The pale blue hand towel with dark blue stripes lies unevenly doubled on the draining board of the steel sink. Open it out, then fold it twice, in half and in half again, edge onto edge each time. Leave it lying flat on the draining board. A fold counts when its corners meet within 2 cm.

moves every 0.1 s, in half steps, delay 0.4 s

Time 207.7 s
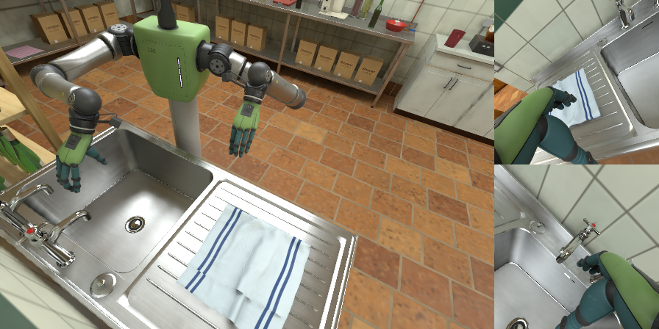C547 R396648370500600500469500405096t515488623i521606624m504606625r487607622l472604602e338616448 L508634403501600500532500595096t515512623i521394624m504394625r487393622l472396602e567631476

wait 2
Ri501500500r500489501l500498501
Ri502500500m501500500r500458494l502476507
Ri502500500m502500500r502437467l506446496
Rm502500500r503450448l507440468
Rl505463455
Rr501497480l501490465
Rl500500486
Rr500501495l500501494
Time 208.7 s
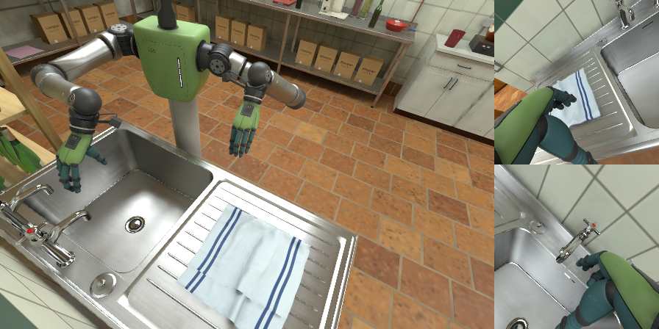C547 R396648370500600499469500405096t515488623i523605624m505606625r488561613l474575609e338616448 L508634403501600500532500595096t515512623i521394624m504394625r487393622l472396602e567631476

hold
Rr500500498 Le493516492
Rr500500499 Le488526486
L499500498t500499501i500501501m500502500r500502500l500501501e487526484
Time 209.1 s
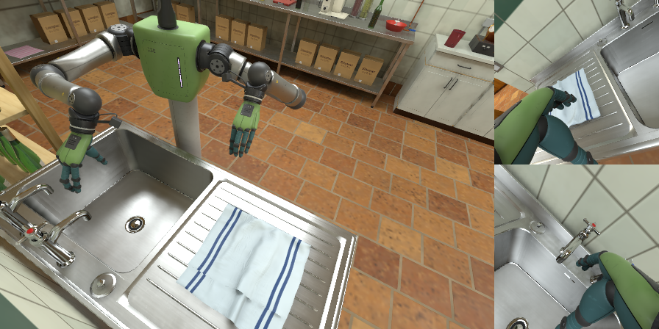C547 R396648370500600499469500405096t515488623i523606624m506606625r490539570l478538563e338616448 L508634403501600500532500595096t515512623i521394624m504394625r487393622l472396602e567631476

L503510485500498500500t500493501i500507501m500507500r500507500l500505503e491512489
L506520462500496500500t500489501i500512501m500512500r500512500l500508504
L509530442500492500500t500485501i500514501m500512500r500512500l501508504
L510536428500490500500t500491500i500507500m500506500r500506500
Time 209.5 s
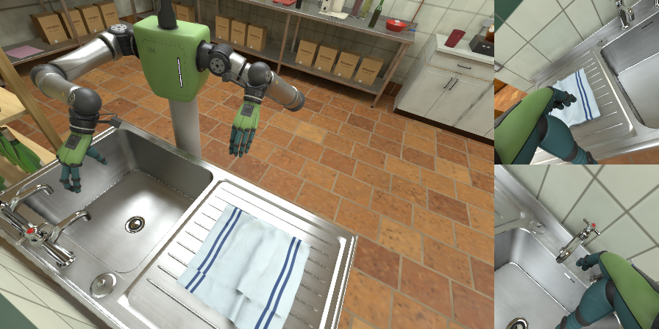C547 R396648370500600500469500405096t515488623i523606624m506606625r490540567l479539560e338616448 L508634403500600500532500595096t515512623i521394624m504394625r487393622l472396602e566634475

L512542415498490501500t500491501i500504500m500502500r500506500l500506502
L513546413498490501500t500498500i500499500m500501500r500501500l499500500e495474471
L516548409497488499500t500497500i500501500r500504500l500503501e478514453
L512546406497488499500t500485499i500507500m500504500
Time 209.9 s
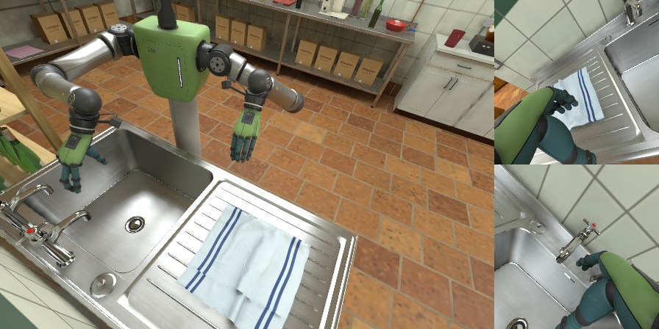C547 R396648370500600499469500405096t515488623i523606624m506606625r490540566l479539560e338616448 L509638396500600500529499596079t515500624i521407626m504405625r488405622l472403606e566633472

L511546409498488501500t501472497i500515500m500508500
L511548409498488501500t500505500i500500499m500503500
L511548409497488499500i500495500
L511548409497488499500
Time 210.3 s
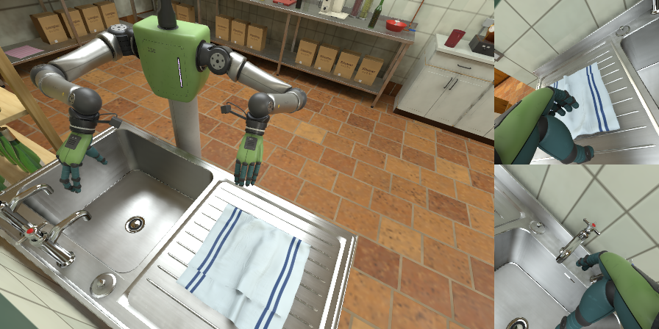C547 R396648370500600499469500405096t515488623i523606624m506606625r490540566l479539560e338616448 L513648377501600500521500598070t515494625i521410626m504408625r488409622l472407608e564628465

L510548412498490501500
L512548411498490501500
L511552414497490499500
L511560416497490499500
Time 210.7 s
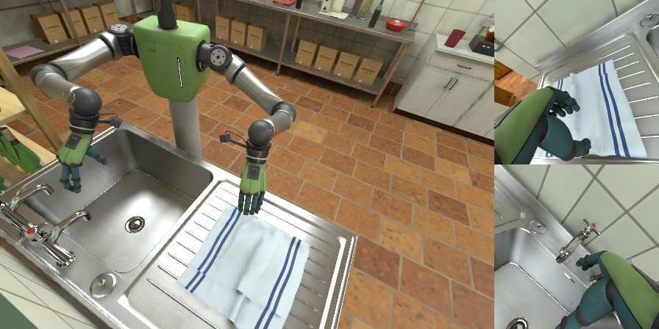C547 R396648370500600499469500405096t515488623i523606624m506606625r490540566l479539560e338616448 L516658357500600500512500599059t515488625i521415625m504413625r488412622l473409609e554639453

L508564429
L506566444
L504560459
L503548469
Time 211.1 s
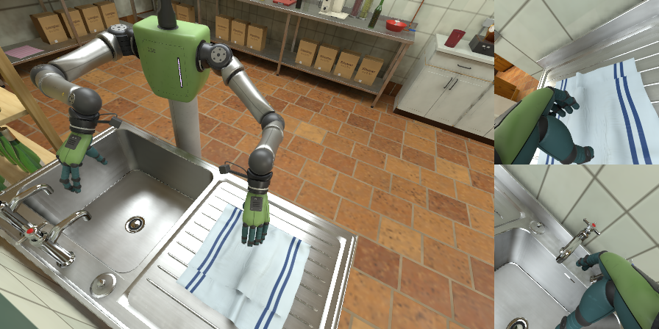C547 R396648370500600499469500405096t515488623i523606624m506606625r490540566l479539560e338616448 L519669337500600499504501600067t515494625i521412626m504412625r488412622l473409609e541643441

L501528481
hold
hold
hold
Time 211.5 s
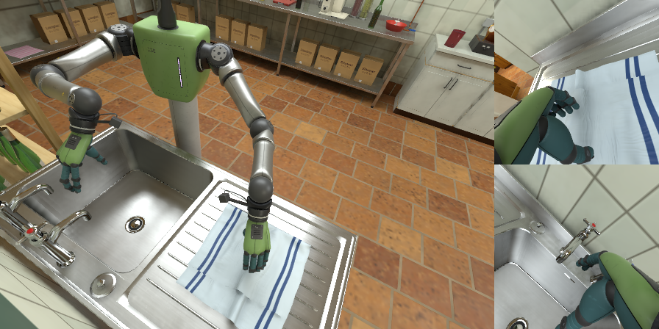C547 R396648370500600499469500405096t515488623i523606624m506606625r490540566l479539560e338616448 L521682325500600499502501600067t515494625i521412626m504412625r488412622l473409609e530645433

L500508500
L500518500
L498522501
L498518501
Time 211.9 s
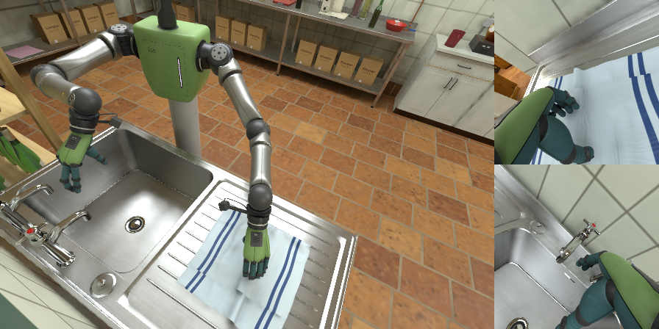C547 R396648370500600499469500405096t515488623i523606624m506606625r490540566l479539560e338616448 L521686322500600498502502600067t515494625i521412626m504412625r488412622l473409609e527645431

L500514500
L500510500
L500508500
Lt500499500
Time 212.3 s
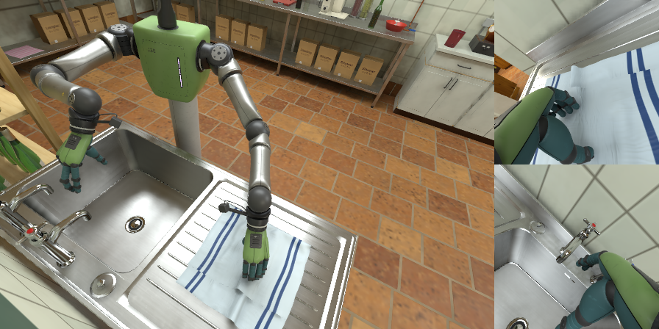C547 R396648370500600500469500405096t515488623i523606624m506606625r490540566l479539560e338616448 L521689322500600498502502600067t515494625i521412626m504412625r488412622l473409609e527646431

L501508511
L502508524
L505508541
L505508554500502500500
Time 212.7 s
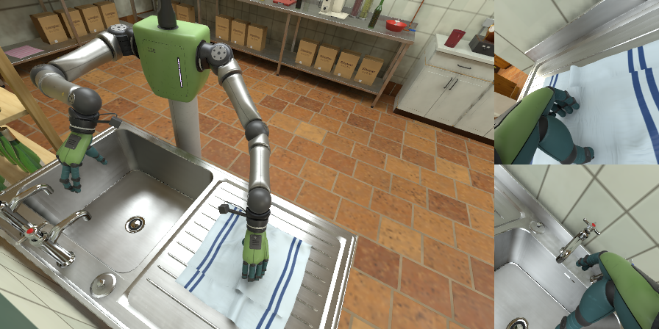C547 R396648370500600499469500405096t515488623i523606624m506606625r490540566l479539560e338616448 L521690322500600498502502600068t515495625i521412626m504412625r488412622l473409609e526646431

L506508563
L506508568500502500500
L507508570
L507508570500502500500t501502500
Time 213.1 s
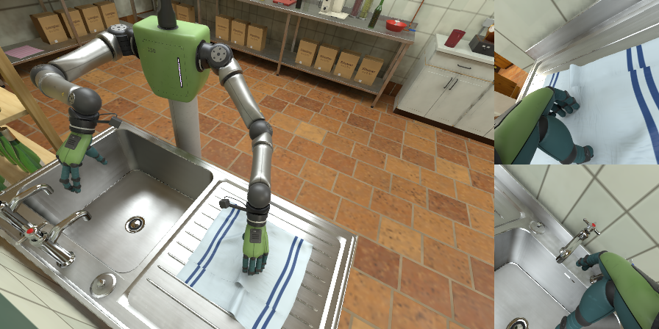C547 R396648370500600500469500405096t515488623i523606624m506606625r490540566l479539560e338616448 L521690328500600498502502600066t515493624i521412626m504412625r488412622l473409609e531648435

L505508571500504500500
L506508572
L505508571t501503500
L505508571500502500500
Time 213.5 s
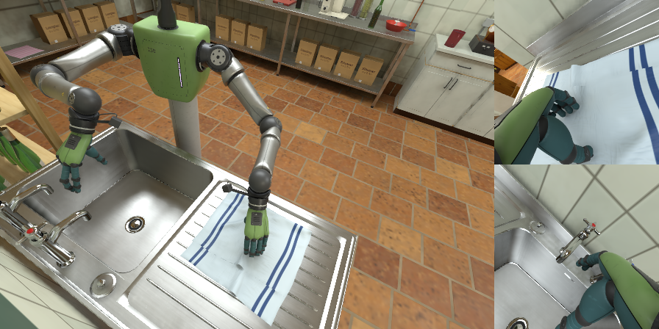C547 R396648370500600499469500405096t515488623i523606624m506606625r490540566l479539560e338616448 L522690342500600498503502600066t515493624i521412626m504412625r488412622l473409609e542651448

L505508571500504500500
L505508566
L502508554501502502500
L503508542
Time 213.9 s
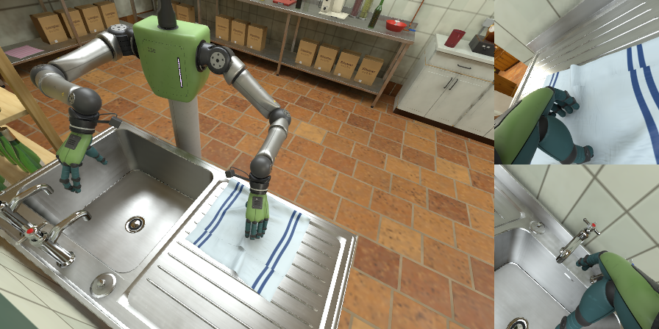C547 R396648370501600500469500405096t515488623i523606624m506606625r490540566l479539560e338616448 L523690357500600498505502600067t515494624i521412626m504412625r488412622l473409609e553649461

L501508527
Lt501502500
hold
hold
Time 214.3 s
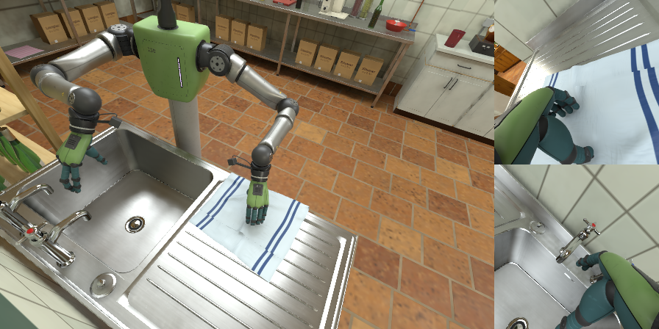C547 R396648370500600499469500405096t515488623i523606624m506606625r490540566l479539560e338616448 L523690370500600498507502600067t515494624i521412626m504412625r488412622l473409609e562642471

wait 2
R522500499499492498500t500504501i500493501m500496500 L501492502
R548500501497484495500t500510501i500487501m500490500 L501476502500502500500
R572502501495476491500t500511501i501486501m500488500 L502458499t500500499
R590504500494470490500t500513500i501489500m500488500 L503448494t499499500
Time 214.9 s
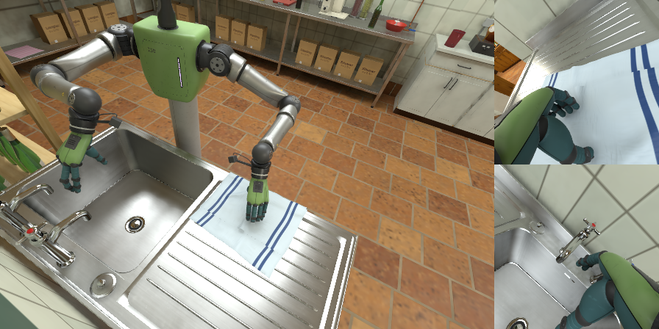C547 R396648370500600499469500405096t515488623i523606624m506606625r490540566l479539560e338616448 L523690372500600498507502600068t515495624i521412626m504412625r488412622l473409609e564640474

R596512499495474487500t500512500i500489500m500488500e538514486 L508452477500504500500
R600522499497478486500t500512500i500489500m500488500e542518486 L513460458498508501500
R600532499496482484500t500506500i500496500m500489500e548528487 L515470446498510501500t500499500
R601534501496484484500t500504500i500496500m500495500e550532491 L518476437498510501500
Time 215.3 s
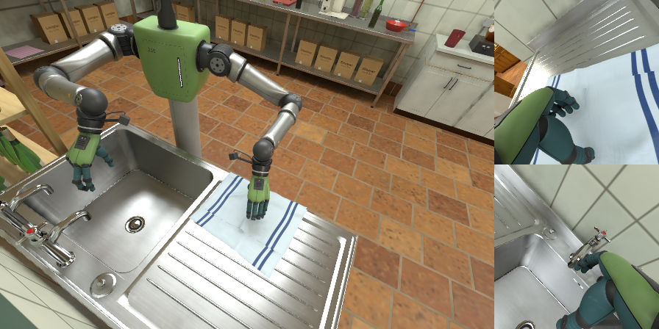C547 R406648370504600498480499402083t515497624i523593626m506597625r490540566l479539560e341618447 L524685372500600498508502600069t516496624i521412626m504412625r488412622l473409609e565637473

R598536500496486484500t500504500m500496500e552532491 L519478435498510501500
R598536500496486484500e554532495 L520478434497510499500
R598536500496486484500i500498500e553518493 L520480434497512499500
R600536499496486484500t500512499i499493499m500493499r500500498l500500498e550492491 L519480435497512499500
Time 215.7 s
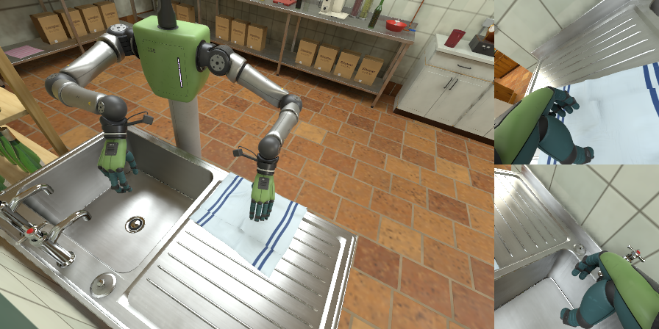C547 R428653370515599496498497400056t515510624i524581626m506582625r490540566l479539560e351622444 L526676364500600498513502599068t515495624i521412626m504412625r488412622l473409609e563637467

R593534499496488484500t500502500i500498500m500499500r500501500l501500500e546474488 L516480438498510501500
R585530501496488484500t500499500i500502500m500502500r500500501e548480492 L516480443498508501500
R566522500496490489500r500500501l500500501e542500497 L514484455497506499500
R547516499498494492500e535510501 L509488467497506499500
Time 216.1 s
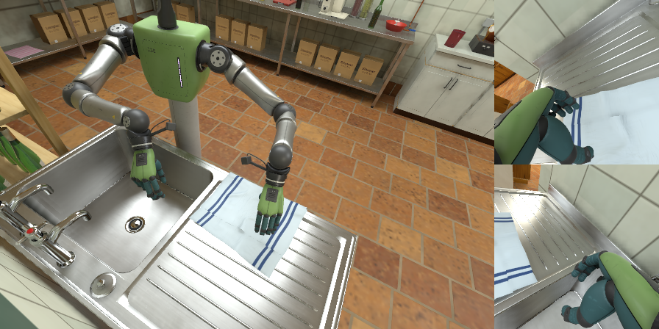C547 R451661370527596496508494401050t515514624i524578626m506578625r490540566l479539560e363628442 L531671349499600497521503598067t515494624i521412626m504412625r488412622l473409609e555641455

R525510500 L505494484
R507504501499500498500
L500500500
hold
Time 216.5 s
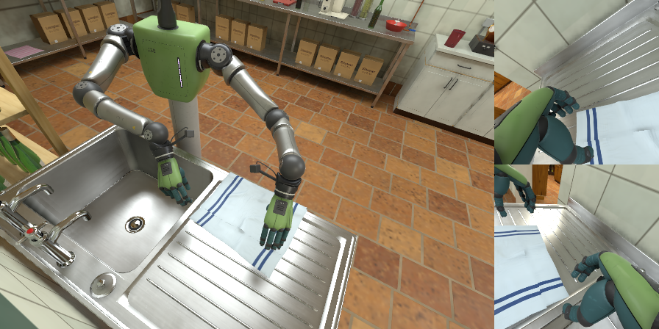C547 R470667370537593497516490402046t515516624i523578625m506578625r490540566l479539560e374625440 L535667337499600496528505596067t515494624i521412626m504412625r488412622l473409609e546639443

R499502498 L501502497t500497500i500501500m500503500r500503500l500505501
R504510495499498498500 L502512492t500491500i500507500m500508500r500508500l500510501
R510520492 L501522486t500487500i500510500m500512500r500512500l500513500
R510526490499498498500 L501528481502498499500t500488500i500511500m500512500r500512500l500510500
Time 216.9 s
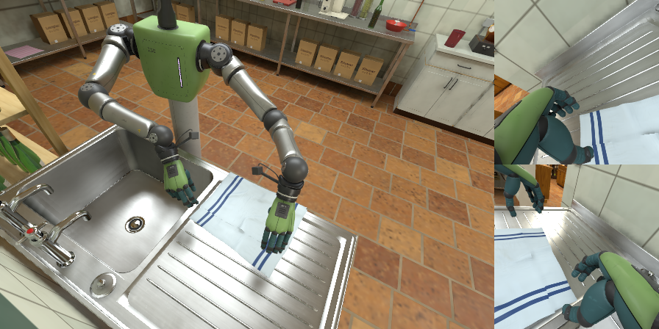C547 R473668370539592496517489402048t515516624i523578625m506579625r490540566l479539560e376626441 L535667335499600495529505596067t515494624i521412626m504412625r488412622l473409609e544639441

R511526491498496497500 L501530481t500501500i500500499m500501500r500505500l500502500
R510526492 L502530483t500491499i500505499m500502499r500504500l500503500
R509526491496498497500 L504530482t499500500m500503500l500501500
R511528491496498497500 L503528480502498499500t500496500l500502500
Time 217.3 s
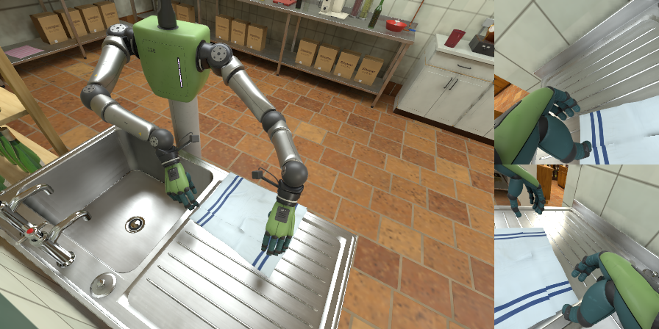C547 R474671369540592496518488402048t515516624i523578625m506579625r490540566l479539560e377628441 L536670333499600495529505596048t515484624i521420626m504422625r488421622l473422609e543639440

R511528491498498497500 L501528481t500498500i500501500m500500501r500501500
R510526490 L501528481t502482496i500508499m500503499
R511526491499498498500 L501530481502500499500t500499500i500501501m500502500
R511526491498496497500 L501530481502498499500t500496499i500502500m500504499
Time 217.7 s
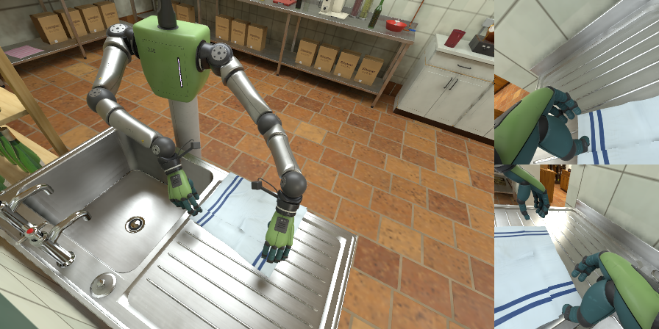C547 R476677367542591496520486403048t515516624i523578625m506579625r490540566l479539560e381631442 L536676329499600496528504596038t515479624i521426625m504426625r488427622l472425609e538640436

R509524491 L502526483t499509502i500498501m500500501
R507514496499500498500 L501514490i500499500m500499500
L501504497
hold
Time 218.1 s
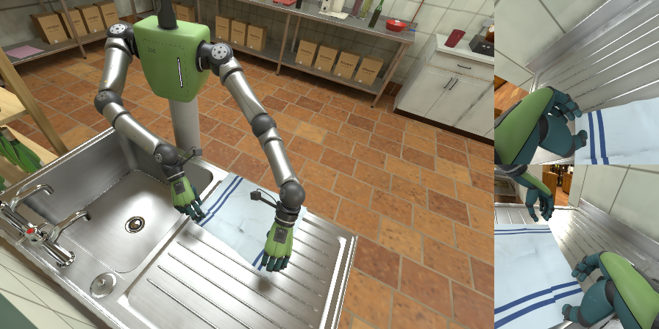C547 R479683365544590496522485404048t515516624i523578625m506579625r490540566l479539560e385634443 L537683324499600498527502596027t516471623i521430625m504429625r488428622l472425610e532638431

hold
R499502498 L500502500
R498510497504500500500 L501512502
R498518497512498500500 L502522503503500501500
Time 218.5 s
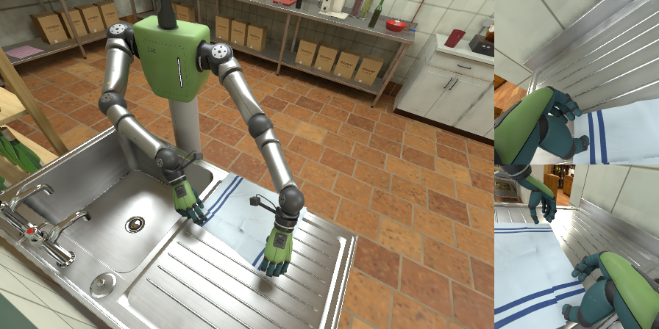C547 R480686364545589495522484404048t515516624i523578625m506579625r490540566l479539560e388636444 L537686323500600498527502596034t515478624i521429625m504428625r488428622l472425610e529637428

R499518498509498500500 L501524502
R500516500504500500500 L500520500
R498516501 L500514500
R500512500 L503514501
R500510500t498498501
